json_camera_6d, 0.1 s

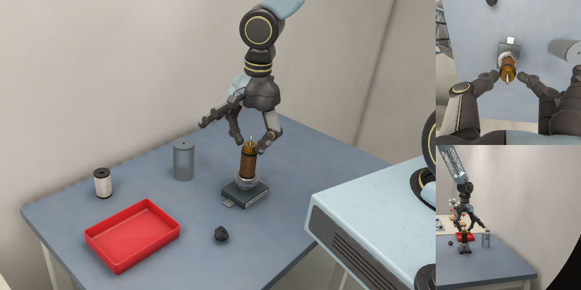R 77 -9 941, -5 85 53, -77 -37 51, 37, tips 0 -31 176, 30 124 157, 0 29 178, -30 124 157. Camera 1453, 5 -85 -53
{"arm": {"position": [0.077, -0.009, 0.941], "rotation": [-0.630, 0.384, -0.675, -0.775, -0.368, 0.514], "gripper": 0.037, "thumb": [0.000, -0.031, 0.176], "index": [0.030, 0.124, 0.157], "middle": [0.000, 0.029, 0.178], "ring": [-0.030, 0.124, 0.157]}}

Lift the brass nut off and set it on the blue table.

{"arm": {"position": [0.078, -0.009, 0.941], "rotation": [-0.861, 0.231, -0.453, -0.506, -0.479, 0.717], "gripper": 0.037, "thumb": [0.000, -0.031, 0.176], "index": [0.030, 0.124, 0.157], "middle": [0.000, 0.029, 0.179], "ring": [-0.030, 0.124, 0.157]}}
